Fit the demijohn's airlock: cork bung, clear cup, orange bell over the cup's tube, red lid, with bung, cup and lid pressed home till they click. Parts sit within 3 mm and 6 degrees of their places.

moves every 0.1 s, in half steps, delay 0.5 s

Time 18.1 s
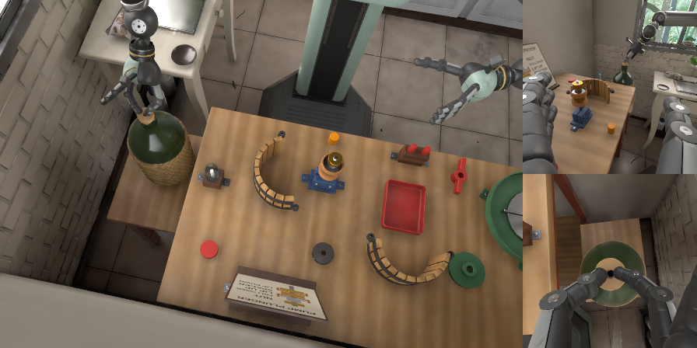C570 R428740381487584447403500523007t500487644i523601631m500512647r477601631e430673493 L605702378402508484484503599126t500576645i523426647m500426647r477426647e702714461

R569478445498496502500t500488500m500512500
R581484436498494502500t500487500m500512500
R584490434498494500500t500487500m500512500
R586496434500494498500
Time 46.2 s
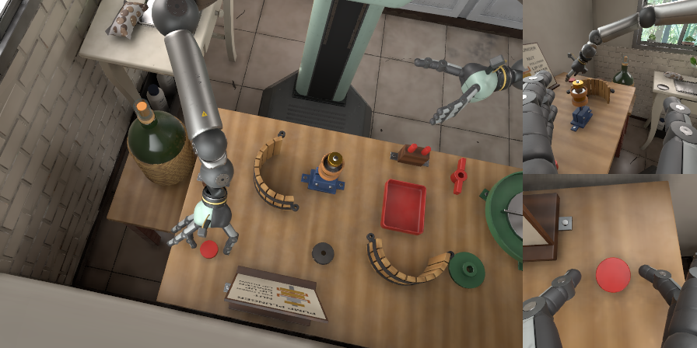C570 R474764294489579439402500518069t500456645i523598633m500543647r477602629e459676403 L605702378402507484484503599126t500576645i523426647m500426647r477426647e702714461

R496500504t500503500i500505496m500496500
R494498505t500505500m500495500
Rm500495500
Rt500505500m500495500
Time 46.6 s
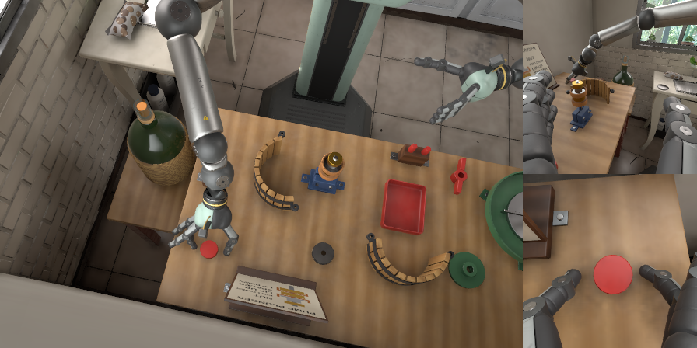C570 R474766294489578439402500518070t500456645i523598633m500543646r477602629e460677403 L605702378402507484484503599126t500576645i523426647m500426647r477426647e702714461

Rt500505500m500495500
Rt500505500m500495500
Rt500505500m500495500
Rt500505500m500495500
Rt500505500m500495500
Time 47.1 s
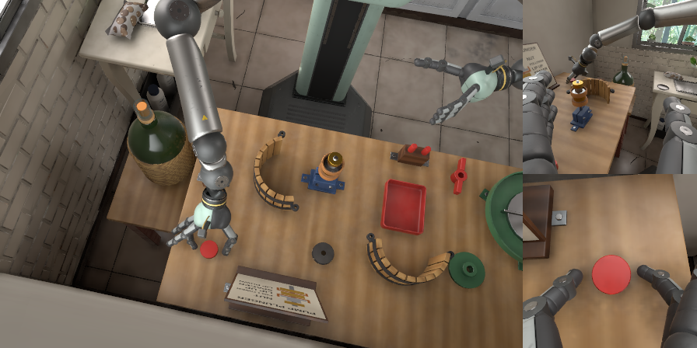C570 R473766294489579439402500518063t500459645i523601631m500539646r477602629e459677403 L605702378402507484484503599126t500576645i523426647m500426647r477426647e702714461

Rt500505500m500495500
Rt500505500m500495500
Rt500505500m500495500
Rt500502500m500499500
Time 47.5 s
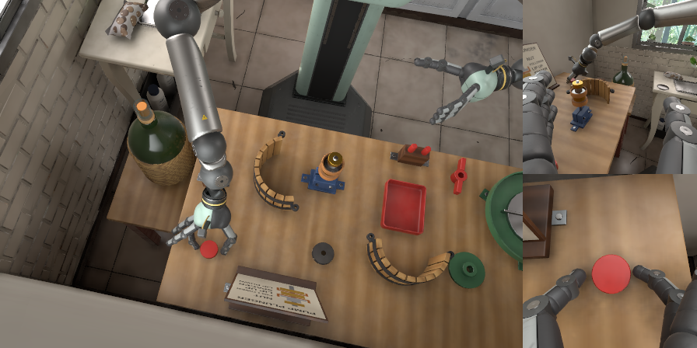C570 R474766295489579439402501518054t500463645i523602630m500534647r477602629e459677403 L605702378402507484484503599126t500576645i523426647m500426647r477426647e702714461

Rt500506499i500500499m500492498r500499501
R498496502t500511497i500497502m500483495r500496504
R498482502t500516495i500494505m500477492r500494505
R499462506t500516496i500494505m500478493r500494505
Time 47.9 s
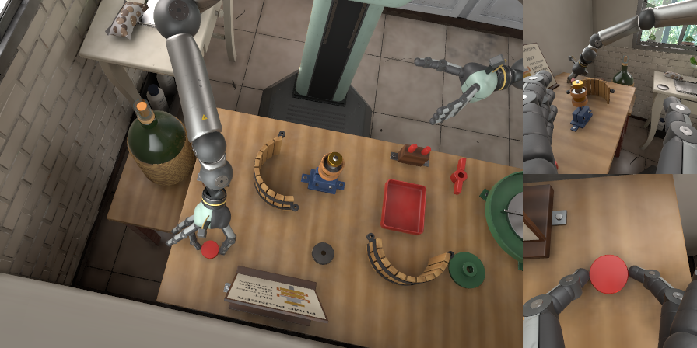C570 R474766295489579439402501518044t500467645i523602630m500529647r477602629e459677403 L605702378402507484484503599126t500576645i523426647m500426647r477426647e702714461

R488440523t500516496i500495504m500477493r500494505
R476428544i500496503r500494505
R464430566r500493505
R457442580502498500500
R452448589
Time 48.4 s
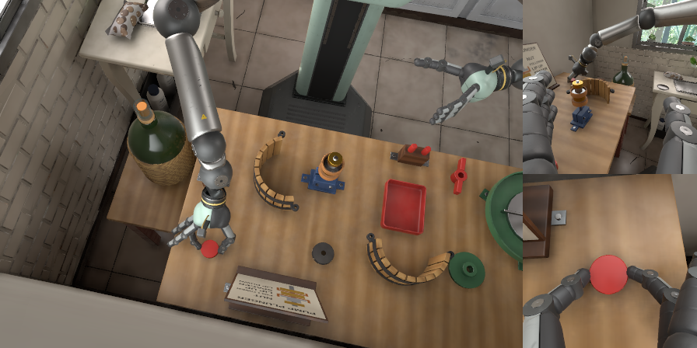C570 R473764295489579439402501518041t500468644i523595636m500527646r477598633e458674404 L605702378402507484484503599126t500576645i523426647m500426647r477426647e702714461

R452454591i500499501r500496502
R450456593r500496503
R450458591r500495503
R450460593
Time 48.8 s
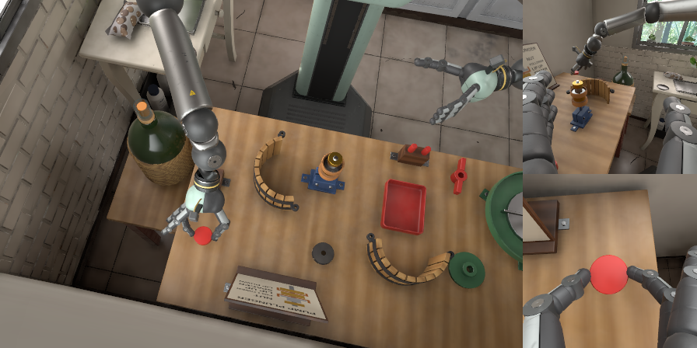C570 R469751303489578439402500518041t500469644i523591639m500527646r477592638e449668412 L605702378402507484484503599126t500576645i523426647m500426647r477426647e702714461

R452462593r500501499
R454462593500502500500r500500499
R454462595500504500500r500499500
R455462597500504500500r500497502
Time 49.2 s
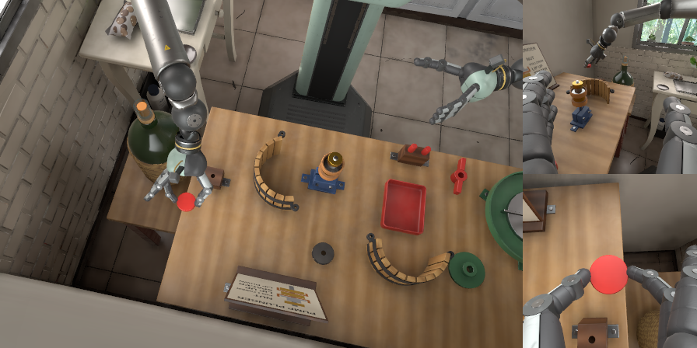C570 R457740325489579439401500517041t500469644i523589640m500527646r477587641e433662438 L605702378402507484484503599126t500576645i523426647m500426647r477426647e702714461

R459462598500504498500r500495502
R463472600502504500500
R465480604502504500500r500498501
R471492601r500498501e522538606
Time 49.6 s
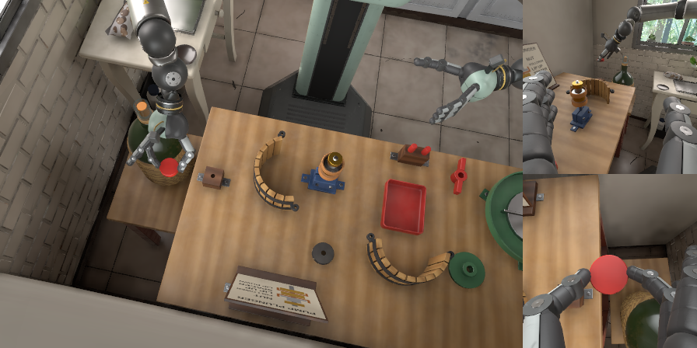C570 R446732345489579439402500518041t500469644i523589640m500527646r477584642e428663461 L604702378402507484484503599126t500576645i523426647m500426647r477426647e702714461

R475504597500502500500
R481506578
R485504556
R492502527
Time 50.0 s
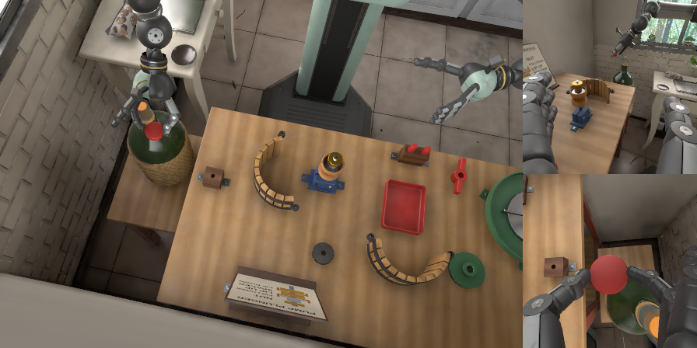C570 R437725367487579440402500521041t500469644i523589640m500527646r477579645e428668486 L604702378402507484484503599126t500576645i523426647m500426647r477426647e702714461

R497500508
hold
hold
R495498488
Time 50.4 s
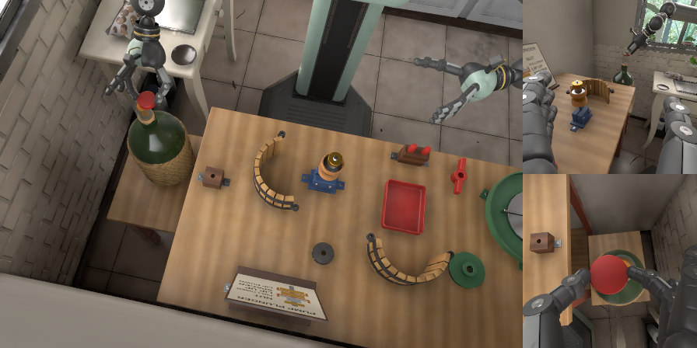C570 R431726386486578440403500523041t500469644i523589640m500527646r477578645e434675503 L604702378402508484484503599126t500576645i523426647m500426647r477426647e702714461

R488500475500502500500
R486504473
R488506477
R495506486
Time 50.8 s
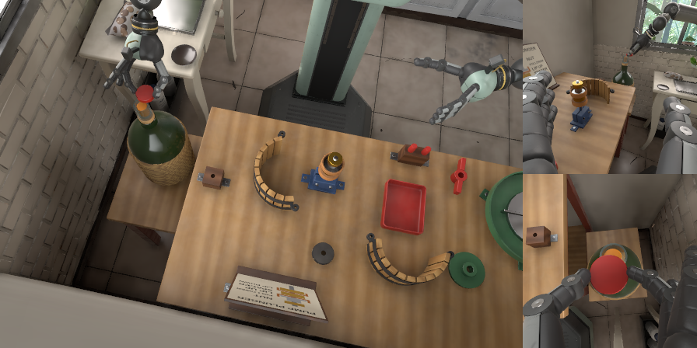C570 R431726388486579440403500522041t500469644i523589640m500527646r477578645e435675504 L604702378402508484484503599126t500576645i523426647m500426647r477426647e702714461

R500504498
R500504504
R502506504
R502510502
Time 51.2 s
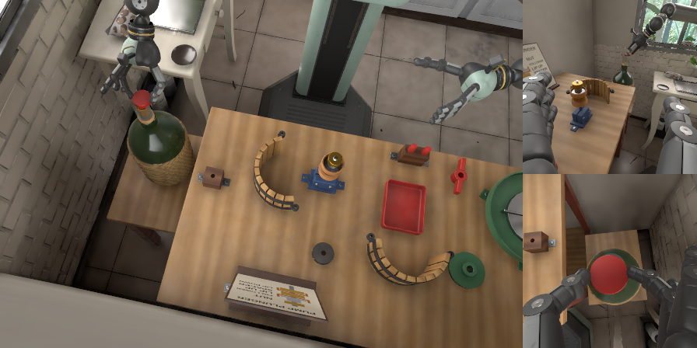C570 R428727383486579440403500523041t500469644i523589640m500527646r477578645e432673499 L604702378402508484484503599126t500576645i523426647m500426647r477426647e702714461

R502512502
hold
R500500502
hold
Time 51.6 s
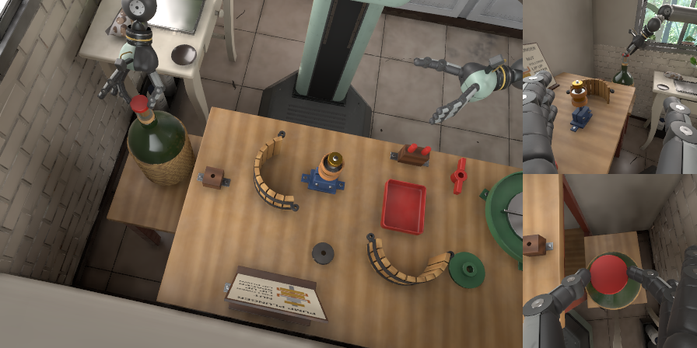C570 R427728382486579440403500523041t500469644i523589640m500527646r477578645e432672499 L604702378402508484484503599126t500576645i523426647m500426647r477426647e702714461

hold
Rt500508498m500488497
R500498502t500499500m500499500
Rm500501500
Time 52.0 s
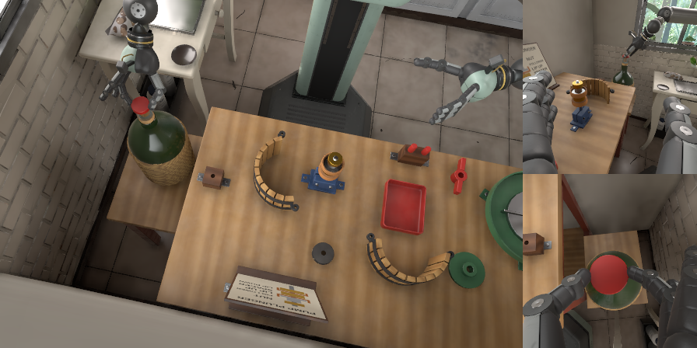C570 R427730382486579440403500523041t500469644i523589640m500527646r477578645e432672499 L604702378402508484484503599126t500576645i523426647m500426647r477426647e702714461

hold
Rt500499500m500501500
hold
Rt500495500i500501499m500505500r500502499
Rt500491500i500507495m500509500r500513493
Rt500493500i500510492m500508500r500516490
Rt500497500r500516490
R502494502502500500500i500507494r500512491
R502480500510500497500r500510493
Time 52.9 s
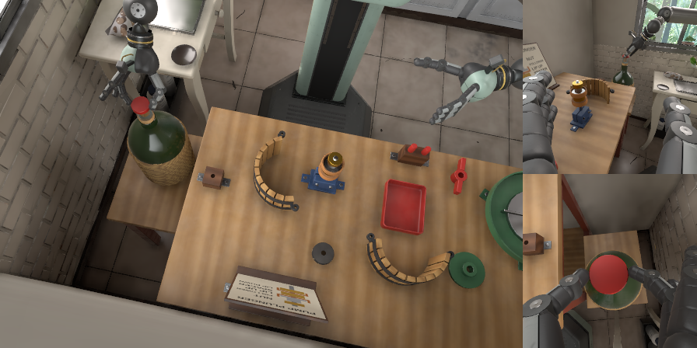C570 R427730382486579440403500523046t500466645i523589640m500530646r477578645e432672499 L604702378402508484484503599126t500576645i523426647m500426647r477426647e702714461

R504466496516500497500
R504474498512500499500r500504497
R502490500i500504497
hold
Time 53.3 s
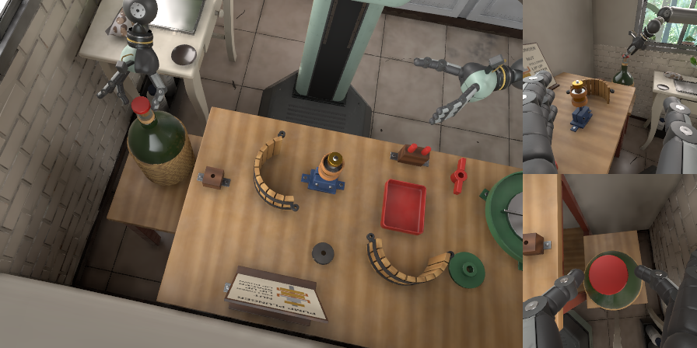C570 R427730382486579441403500523060t500460645i523596635m500538646r477596635e432672498 L604702378402508484484503599126t500576645i523426647m500426647r477426647e702714461

R500498504i500502498
hold
hold
Rt500510501m500495501
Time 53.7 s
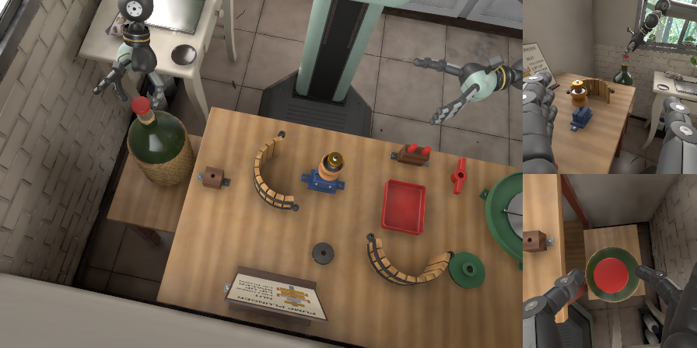C570 R428726381487584447403500523060t500460645i523600632m500538646r477602629e430670492 L604702378402508484484503599126t500576645i523426647m500426647r477426647e702714461

Rt500506502m500496501
Rt500507502m500496502
Rt500507501m500496501
Rt500509500m500496501
Rt500510500m500495501
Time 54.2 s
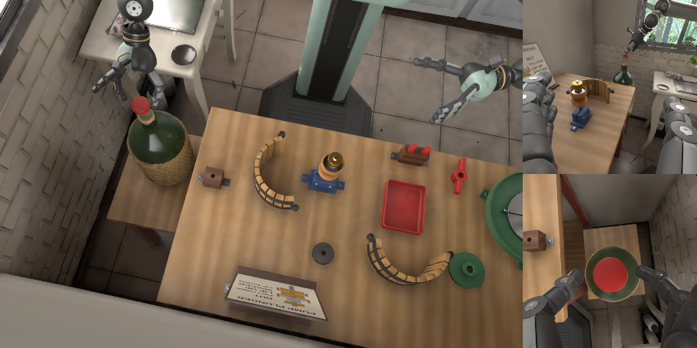C570 R428726381487584447403500523058t500461645i523603629m500537647r477603629e430670492 L604702378402508484484503599126t500576645i523426647m500426647r477426647e702714461

Rt500509500m500495501
Rt500509499m500494500
Rt500510499m500493499
Rt500510499m500493500
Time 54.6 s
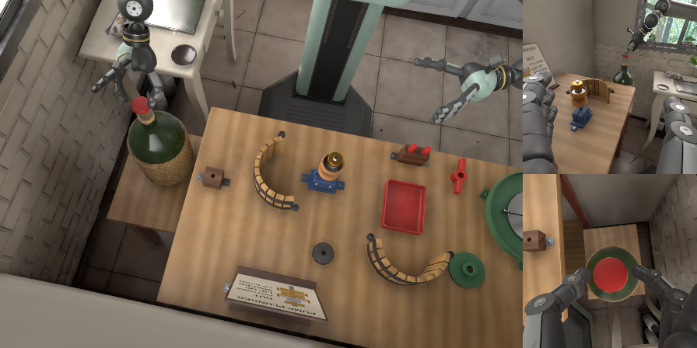C570 R428726381487584447403500523044t500470646i523603629m500532648r477603629e430670492 L604702378402508484484503599126t500576645i523426647m500426647r477426647e702714461

Rt500508499m500494500
Rm500494499
Rm500493499
R502504502m500493499
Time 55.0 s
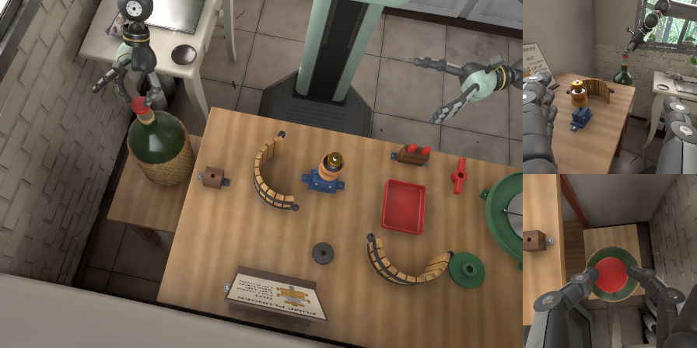C570 R428726381487584447403500523028t500480646i523603629m500526649r477603629e430670492 L604702378402508484484503599126t500576645i523426647m500426647r477426647e702714461

R502510502t500501500m500494499
R502516504m500494499
R503520506m500494499
R503530506t500501500m500494499
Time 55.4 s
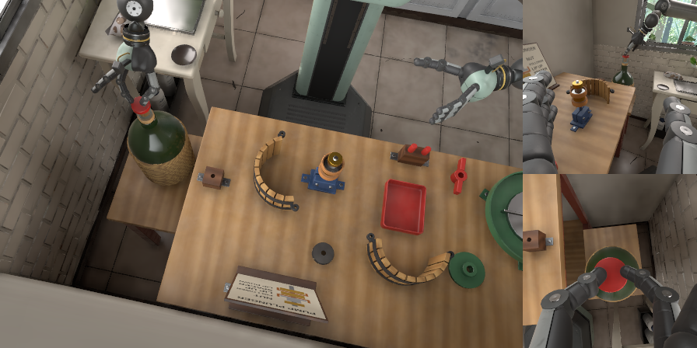C570 R428726381487584447403500523013t500488645i523603629m500518648r477603629e430670492 L604702378402508484484503599126t500576645i523426647m500426647r477426647e702714461

R503536506t500502500
R503542506m500494499
R503548508e502510496
R501550508m500495499
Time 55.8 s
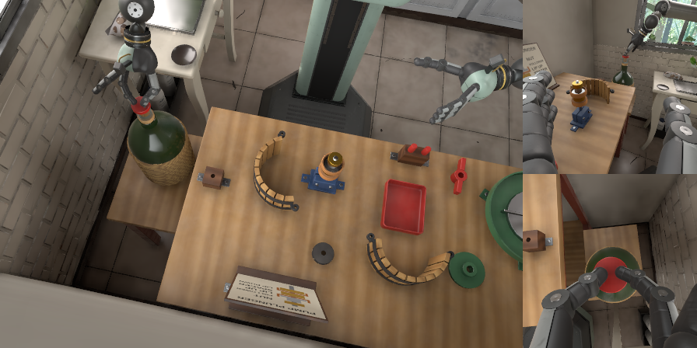C570 R428727381487583446403500523008t500488645i523603629m500514647r477603629e430670493 L605702378402507484484503599126t500576645i523426647m500426647r477426647e702714461

hold
R499552508
hold
R499550508
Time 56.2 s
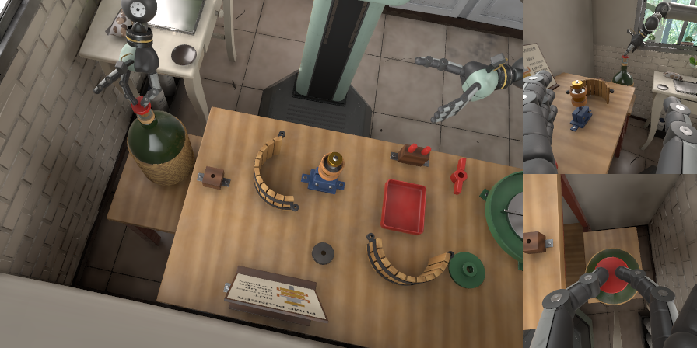C570 R428727381486582444403499524007t500490644i523603629m500514647r477603629e431671494 L605702379402507484484503599126t500576645i523426647m500426647r477426647e702714461

hold
R499548506
R497530506
R494510505
R496498502
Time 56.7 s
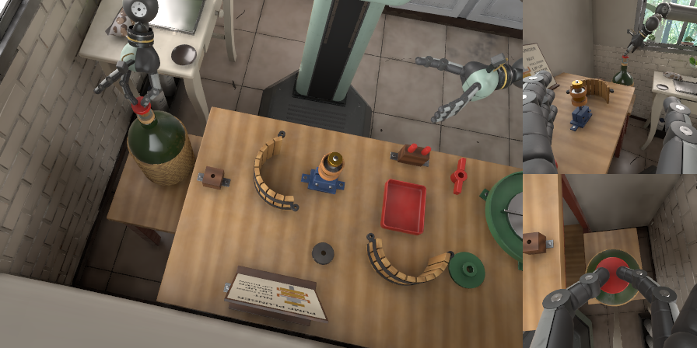C570 R428727381486581443403499524007t500490644i523603629m500515647r477603629e431671494 L605702379402507484484503599126t500576645i523426647m500426647r477426647e702714461

R498488502
R498488502m500499500
hold
hold
R502498502
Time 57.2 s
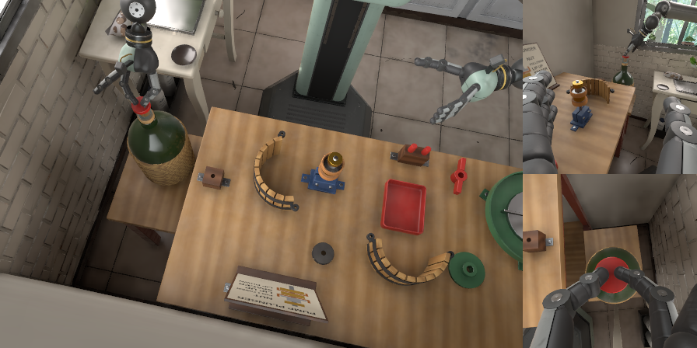C570 R428727381487583446403500523003t500489645i523603629m500510646r477603629e430671493 L605703378402508484484503599126t500576645i523426647m500426647r477426647e702714461

Rt500497500m500501500
R500498502500498500500t500494500m500505500
Rt500491500m500508500
Rt500489500m500511500
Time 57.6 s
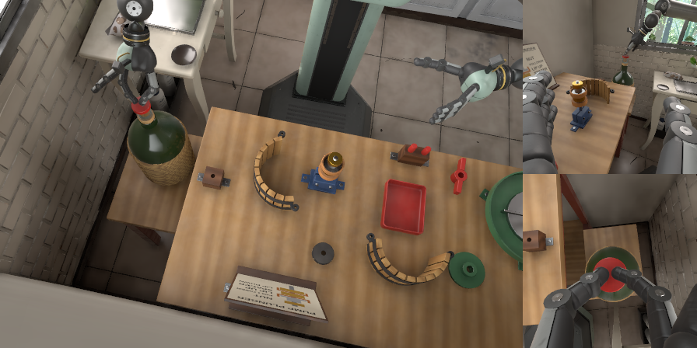C570 R428726381487584447403500523002t500490645i523603629m500510646r477603629e430670492 L604702378402508484484503599126t500576645i523426647m500426647r477426647e702714461

R502500502500502500500t500488500m500512500
Rt500487500m500512500
Rt500487500m500512500
Rt500487500m500512500
Rt500489500m500510500
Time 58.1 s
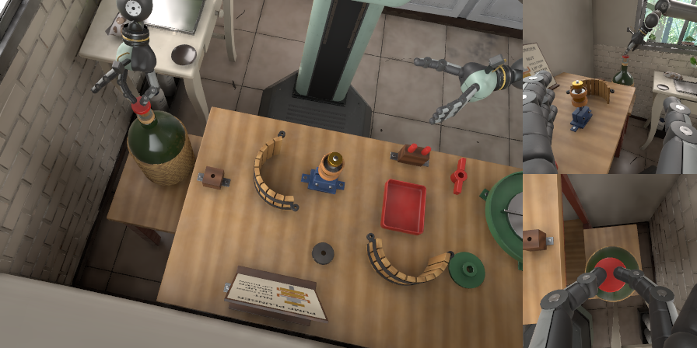C570 R428725381488584447403500522013t500484645i523603629m500515646r477603629e430670492 L604702378402508484484503599126t500576645i523426647m500426647r477426647e702714461

hold
R502500502
R502510502m500502500
R502520502
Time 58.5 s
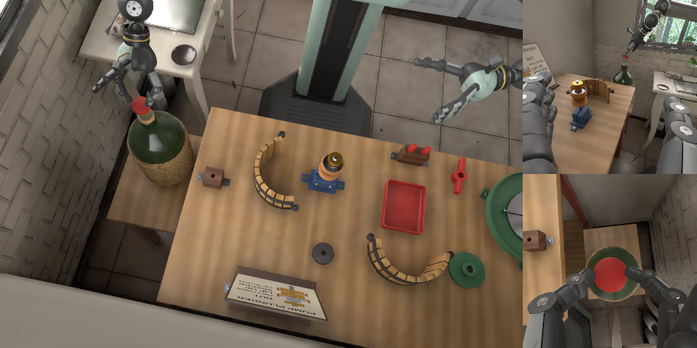C570 R428726381487584447403500523041t500470645i523603629m500529646r477603629e430670492 L604702378402508484484503599126t500576645i523426647m500426647r477426647e702714461

R500524502
R500522502
R502512502
hold
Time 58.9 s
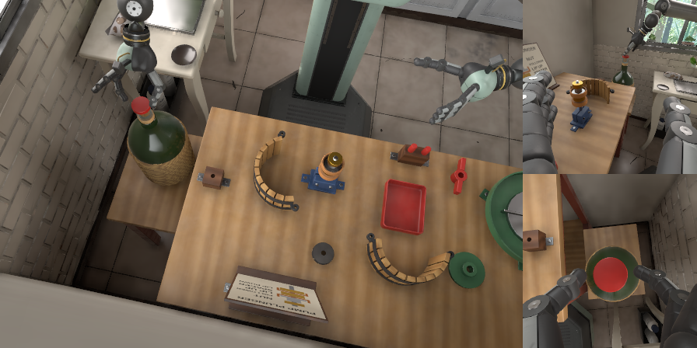C570 R428726381487584447403500523057t500462645i523603629m500537646r477603629e430670492 L604702378402508484484503599126t500576645i523426647m500426647r477426647e702714461

R502498502
hold
Rt500502500m500498500
R500498502500498500500t500505500m500495500
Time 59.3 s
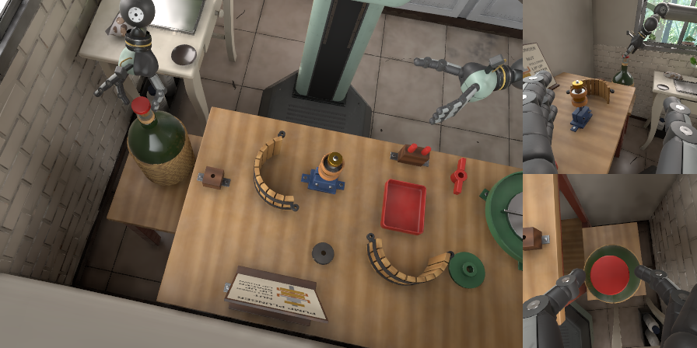C570 R428731381487584447403500523058t500461645i523603629m500537646r477603629e430670493 L604702378402508484484503599126t500576645i523426647m500426647r477426647e702714461

hold
Rt500505500m500495500
R502498502500502500500t500505500m500495500
Rt500505500m500495500
Rt500505500m500495500
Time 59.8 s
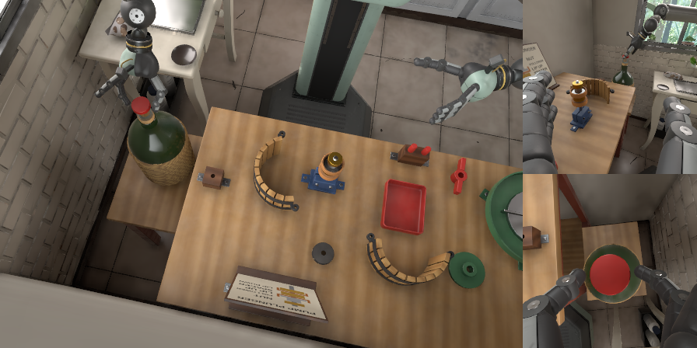C570 R428731382488584447403500523056t500463645i523603629m500536646r477603629e430670493 L604702378402508484484503599126t500576645i523426647m500426647r477426647e702714461

Rt500501500m500499500
Rt500505498i500498502m500492498r500499501
Rt500509497i500494505m500486496r500496504
R500494500t500511497m500483495r500492506
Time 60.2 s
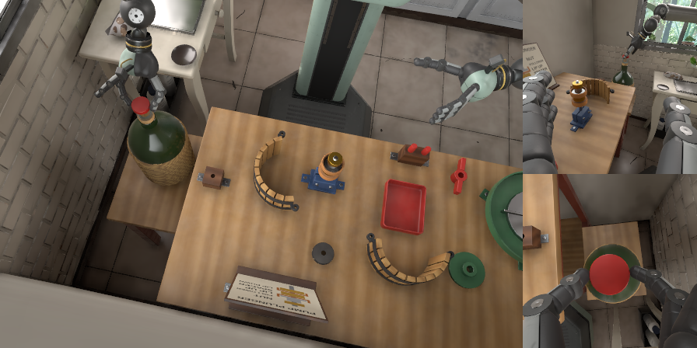C570 R428731382487584447403500523044t500468645i523603629m500530647r477603629e430670493 L604702378402508484484503599126t500576645i523426647m500426647r477426647e702714461

Ri500494505r500493506
R502494502t500511498i500494505m500483496r500494505
Ri500494505m500484496r500493505
Ri500493505
Rt500508498i500497502m500488497r500498502
R502496502t500503499i500502499m500496499r500503498
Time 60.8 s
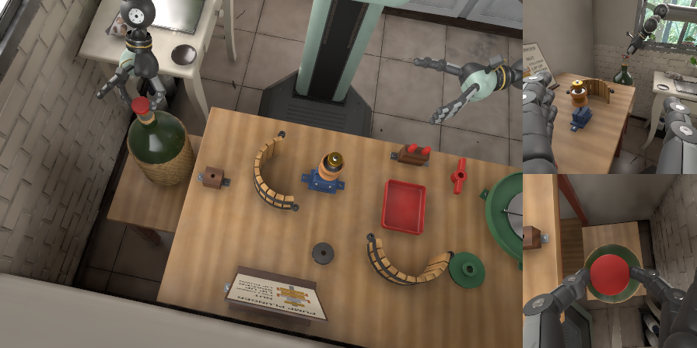C570 R428731381487584447403500523042t500469645i523597633m500529646r477597634e430670492 L604702378402508484484503599126t500576645i523426647m500426647r477426647e702714461

R502498502t500499500i500505497m500501500r500504497
hold
Rt500499500
Rt500499500m500501500
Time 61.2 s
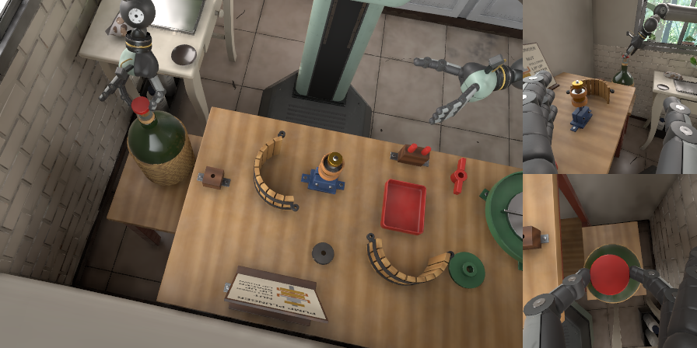C570 R428731381487584447403500523042t500469645i523590639m500529646r477590639e430670493 L604702378402508484484503599126t500576645i523426647m500426647r477426647e702714461

Rt500497500m500503500
Rt500493500i500503498m500507500r500505496
R500496502t500490500i500505496m500509500r500508494
R500478502t500489500i500506495m500511500r500507495
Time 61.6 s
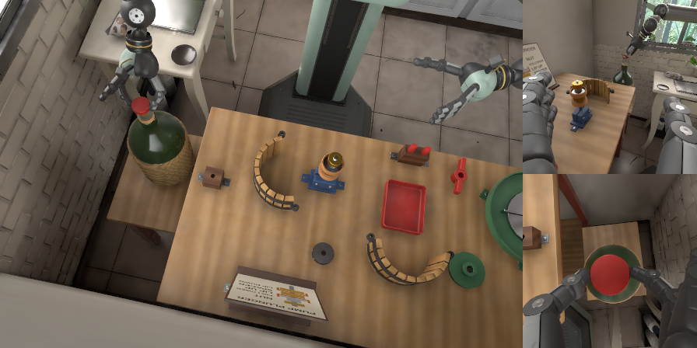C570 R428731381487584447403500523045t500468645i523594636m500531646r477591639e430670493 L604702378402508484484503599126t500576645i523426647m500426647r477426647e702714461

R502458504t500488500i500505495m500511500
R506444518t500488500i500504497m500512500r500504496
R509436535t500487500m500512500r500505495
R515440555t500487500m500512500r500505495
R518448569m500508500e516502549
